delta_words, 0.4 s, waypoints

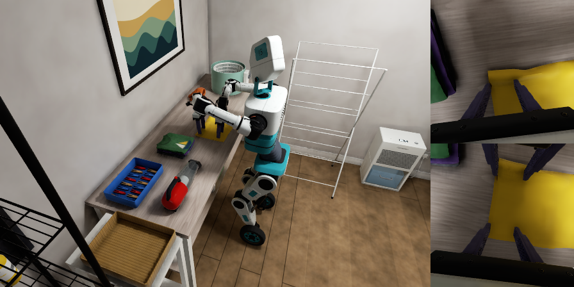R 29 1072 1456, -6 100 4, 34 -2 94, 61. L -103 1071 1504, 7 100 -1, 34 -2 94, 60. Base. Camera 1111, 0 62 78, 100 0 0

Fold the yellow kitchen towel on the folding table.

R down 5 tipaway 0 L down 5 near 1 tipaway 0 B500500500
